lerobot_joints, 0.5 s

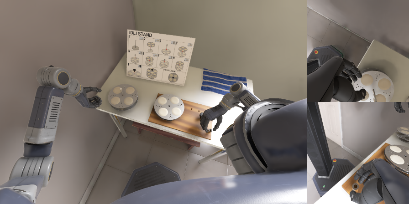R joints 94 56 -102 67 97 -98 -88, 233 -392 45, -49 13 -87, 25 97 0, 26, tips 15 26 124, 21 68 125, 4 67 125, -13 66 122, -27 70 110. L joints 29 43 -49 88 40 -101 149, 546 117 181, 43 -66 -62, 28 -55 79, 27, tips 15 -26 125, 21 -68 126, 4 -67 125, -13 -68 122, -28 -70 109. Torso joints 643. Base. Camera 99 -24 710, 50 -17 -85, -32 -95 0
{"right_j1.pos": 94.4, "right_j2.pos": 56.1, "right_j3.pos": -101.6, "right_j4.pos": 67.1, "right_j5.pos": 96.7, "right_j6.pos": -98.5, "right_j7.pos": -87.7, "right_grip.pos": 27, "right_thumb_x.pos": 15.2, "right_thumb_y.pos": 26.3, "right_thumb_z.pos": 124.1, "right_index_x.pos": 21.3, "right_index_y.pos": 67.7, "right_index_z.pos": 125.2, "right_middle_x.pos": 4.2, "right_middle_y.pos": 66.9, "right_middle_z.pos": 125.1, "right_ring_x.pos": -12.7, "right_ring_y.pos": 66.1, "right_ring_z.pos": 121.9, "right_little_x.pos": -27.4, "right_little_y.pos": 70.2, "right_little_z.pos": 109.5, "left_j1.pos": 28.8, "left_j2.pos": 43.1, "left_j3.pos": -48.9, "left_j4.pos": 88.1, "left_j5.pos": 40.1, "left_j6.pos": -100.7, "left_j7.pos": 149.3, "left_grip.pos": 28, "left_thumb_x.pos": 15.1, "left_thumb_y.pos": -26.0, "left_thumb_z.pos": 124.6, "left_index_x.pos": 21.4, "left_index_y.pos": -67.7, "left_index_z.pos": 125.6, "left_middle_x.pos": 4.0, "left_middle_y.pos": -67.2, "left_middle_z.pos": 125.0, "left_ring_x.pos": -12.9, "left_ring_y.pos": -68.1, "left_ring_z.pos": 121.9, "left_little_x.pos": -27.7, "left_little_y.pos": -69.8, "left_little_z.pos": 109.2, "t1.pos": 643.4, "forward.pos": 0.0, "left.pos": 0.0, "turn_left.pos": 0.0}

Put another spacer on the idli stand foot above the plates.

{"right_j1.pos": 93.7, "right_j2.pos": 55.1, "right_j3.pos": -101.7, "right_j4.pos": 65.1, "right_j5.pos": 96.0, "right_j6.pos": -97.7, "right_j7.pos": -89.0, "right_grip.pos": 13, "right_thumb_x.pos": 15.3, "right_thumb_y.pos": 32.5, "right_thumb_z.pos": 124.1, "right_index_x.pos": 21.3, "right_index_y.pos": 60.1, "right_index_z.pos": 125.2, "right_middle_x.pos": 4.2, "right_middle_y.pos": 57.4, "right_middle_z.pos": 125.2, "right_ring_x.pos": -12.6, "right_ring_y.pos": 55.1, "right_ring_z.pos": 121.9, "right_little_x.pos": -27.5, "right_little_y.pos": 59.5, "right_little_z.pos": 109.5, "left_j1.pos": 28.7, "left_j2.pos": 43.2, "left_j3.pos": -48.9, "left_j4.pos": 88.1, "left_j5.pos": 40.1, "left_j6.pos": -100.7, "left_j7.pos": 149.4, "left_grip.pos": 27, "left_thumb_x.pos": 15.2, "left_thumb_y.pos": -26.1, "left_thumb_z.pos": 124.6, "left_index_x.pos": 21.4, "left_index_y.pos": -67.5, "left_index_z.pos": 125.5, "left_middle_x.pos": 4.0, "left_middle_y.pos": -66.8, "left_middle_z.pos": 124.7, "left_ring_x.pos": -12.5, "left_ring_y.pos": -67.8, "left_ring_z.pos": 121.7, "left_little_x.pos": -27.7, "left_little_y.pos": -69.4, "left_little_z.pos": 109.3, "t1.pos": 643.4, "forward.pos": 0.0, "left.pos": 0.0, "turn_left.pos": 0.0}
